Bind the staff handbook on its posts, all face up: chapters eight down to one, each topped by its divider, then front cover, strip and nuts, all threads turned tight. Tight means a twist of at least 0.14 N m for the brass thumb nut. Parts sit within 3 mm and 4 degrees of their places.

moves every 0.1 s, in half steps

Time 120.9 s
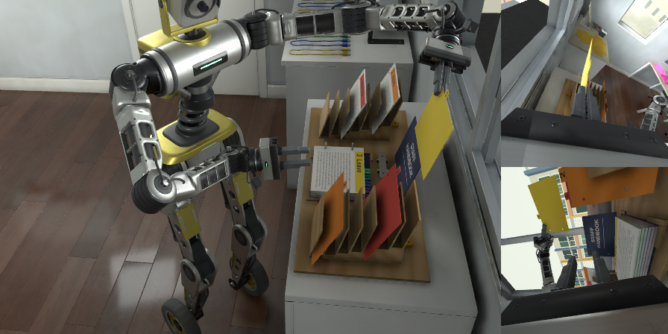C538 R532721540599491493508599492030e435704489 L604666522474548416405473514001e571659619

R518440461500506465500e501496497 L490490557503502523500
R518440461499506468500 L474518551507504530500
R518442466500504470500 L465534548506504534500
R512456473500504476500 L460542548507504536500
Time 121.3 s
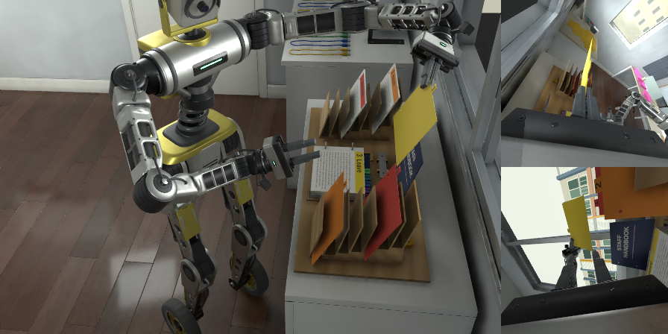C538 R536707531593465489535593491030e436703489 L599669535461544419415450514001e572662629

R507470482499504483500 L460542548507504536500
R505484491 L459540546507504536500
L460538548507506536500
L460538548505506537500
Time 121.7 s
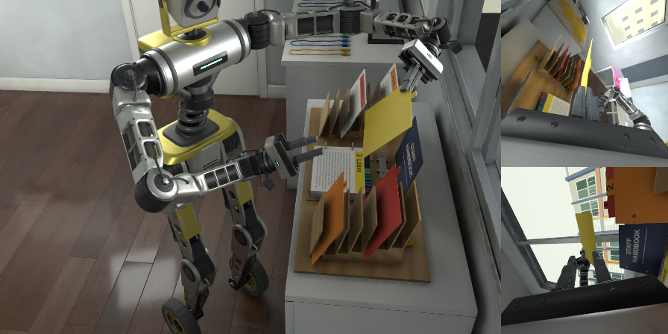C538 R537704529591460488539591490030e437703489 L590678546447535423432427513001e571668640

L460540548505504537500
L462540547507504536500
L464536547506504534500
L470530537506504528500
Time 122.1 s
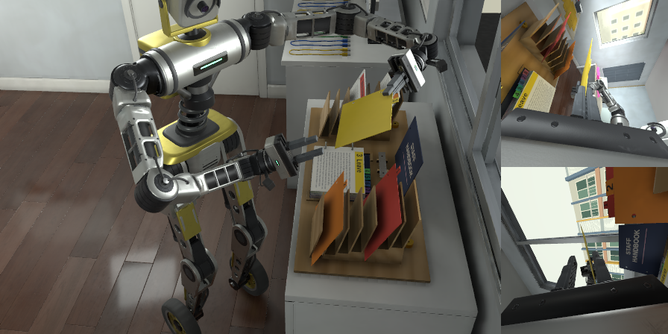C538 R537704529591460488539591490030e437703489 L582686555438525426452413511001e568673650

L481520526504504520500
R499500498 L490510513502502510500
hold
hold
hold
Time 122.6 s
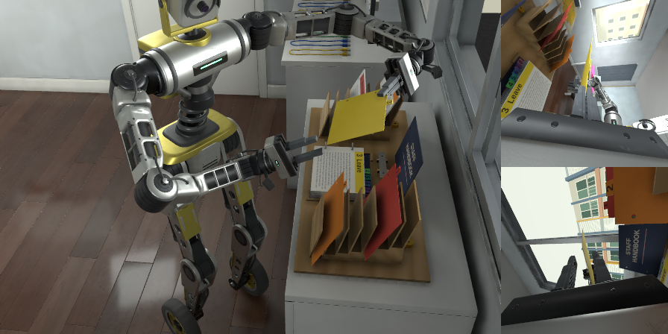C538 R537704529591460488539591490030e437703489 L579688559435520427461408510001e567674652

R521490497
R541482495
R548480494e536486506
R541482495
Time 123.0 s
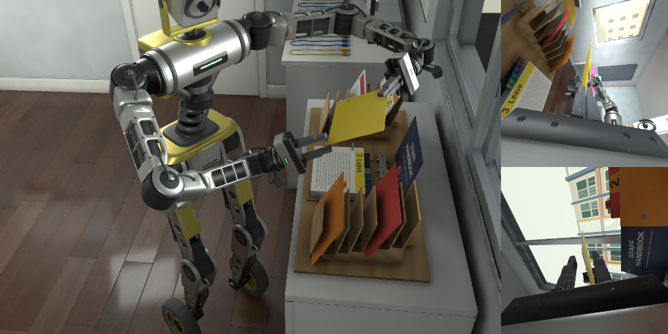C538 R544701528591460488539591490030e442702490 L579689559435520427461409510001e567674652

R523488498
hold
R500500500
R500500500500500500470
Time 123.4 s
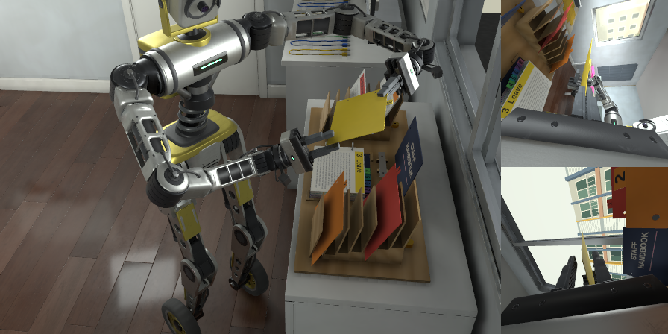C538 R547699528591460488539591490030e444701490 L579688559435520427461409510001e567674652

hold
hold
hold
R500500500 L500500500500500500516
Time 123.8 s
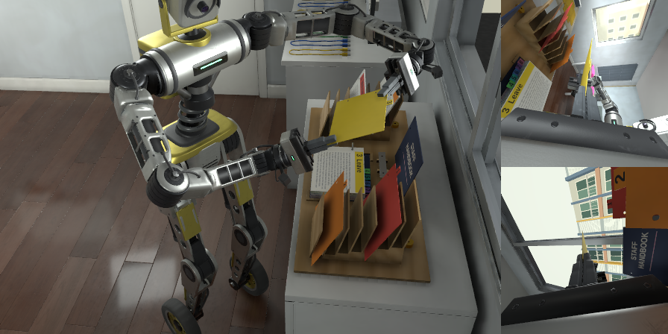C538 R547699528591460488539591490000e444701490 L579688559435520427461409510001e567674652

hold
hold
hold
R498502501 L501500502
R488512503501500502500 L512496517
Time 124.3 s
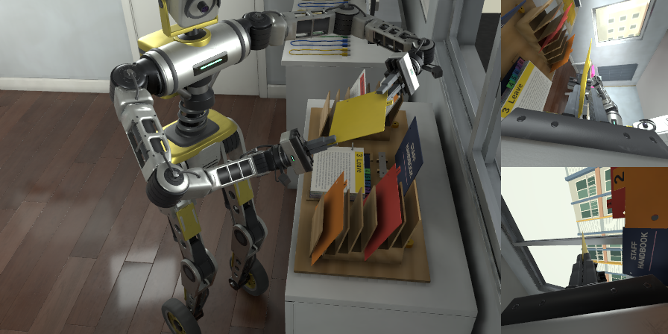C538 R547700528591460488539591490000e444701490 L579688559435520427461409510017e567674652

R478524505501498506500 L523492533501502497500
R478542505500496515500 L523490547502504490500e497484512
R481560502498496525500 L513490553505508482500
R483566501498494529500e479492487 L496492554509510476500
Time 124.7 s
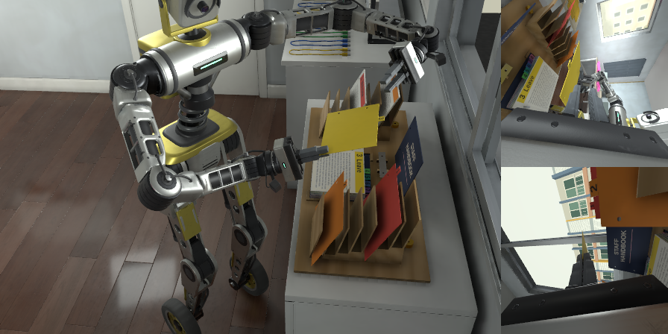C538 R542710529596473491526596491000e439702489 L584686570434529430452413509017e566671655

R484568503499494531500e484488488 L481496550509512472500
R486566502499494531500e484488489 L475498548510514469500
R486562504500494530500e487490490 L475496548510516469500
R487550501500496524500e490492493 L476496550510516469500
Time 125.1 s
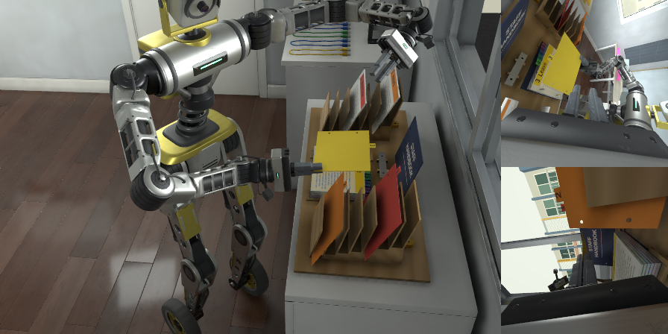C538 R539725529600496496504600491000e436699486 L578686581437549440434425509017e563668663

R492534501500496515500 L476498550510514469500
R496516502499498507500 L477496547510514469500
R498504501499500503500 L479496546511514471500
L484496538510510478500
